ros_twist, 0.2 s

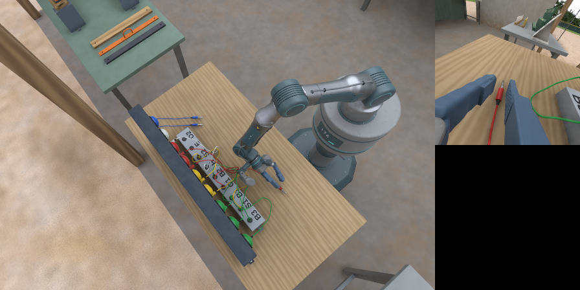R 527 25 53, -11 88 -46, 99 13 1, 23. Base. Camera 836 157 1382, -15 -33 -93, -78 61 -9

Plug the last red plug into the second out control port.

twist: {linear: {x: -0.002, y: 0.002, z: -0.013}, angular: {x: 0.00, y: 0.00, z: 0.00}}
gripper: {position: 0.023}
cmd_vel: {linear: {x: 0.000, y: 0.000}, angular: {z: 0.00}}
